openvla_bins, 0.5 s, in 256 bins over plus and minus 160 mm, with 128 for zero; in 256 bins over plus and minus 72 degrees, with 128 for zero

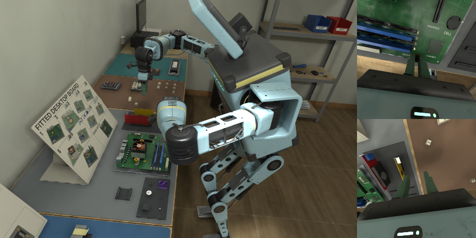R -187 -154 1309, -7 82 57, 7 -57 82, 36. L -44 110 1105, -7 82 57, 7 -56 82, 10. Base. Camera 764, 7 -82 -57

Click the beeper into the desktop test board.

128 128 128 128 128 128 85 128 131 130 128 128 128 0 128 128 128
